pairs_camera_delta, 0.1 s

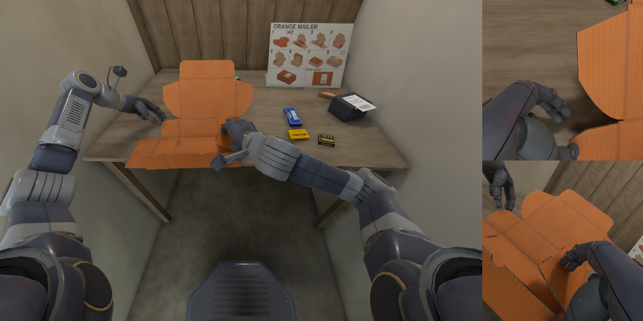R -34 -52 507, -25 27 93, -32 -93 18, 81, tips 15 -1 124, 23 96 125, 7 94 125, -10 41 64, -22 40 58. L -329 -165 651, 61 58 54, 15 59 -79, 36, tips 15 -21 125, 24 -72 125, 7 -72 125, -9 -40 66, -21 -39 60. Base. Head 0 50. Camera 443, 0 -64 -77

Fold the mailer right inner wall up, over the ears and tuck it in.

R: position x=+0 y=+0 z=+1 rotation rx=-0.2 ry=+0.0 rz=-0.1 grip=-1 thumb thumb_x=+0 thumb_y=+1 thumb_z=+0 index index_x=+0 index_y=-2 index_z=+1 middle middle_x=+0 middle_y=+0 middle_z=+0 ring ring_x=+0 ring_y=+0 ring_z=+1 little little_x=+0 little_y=+0 little_z=+1 | L: position x=+24 y=+20 z=-3 rotation rx=+0.1 ry=+0.0 rz=+0.1 thumb thumb_x=+0 thumb_y=+1 thumb_z=+0 ring ring_x=+0 ring_y=+0 ring_z=+0 little little_x=+0 little_y=-1 little_z=+0 | base forward=+0 left=+0 turn_left=+0.0
